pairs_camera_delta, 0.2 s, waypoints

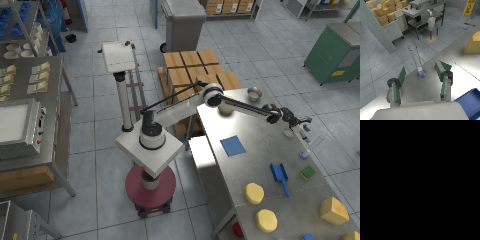R 856 104 1521, 77 56 32, -29 74 -61, 81. Base. Camera 2308, 8 -62 -78

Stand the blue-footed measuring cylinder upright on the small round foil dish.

position x=+19 y=-8 z=+8 rotation rx=-1.0 ry=-0.6 rz=-2.2 | base forward=+0 left=+0 turn_left=+0.0
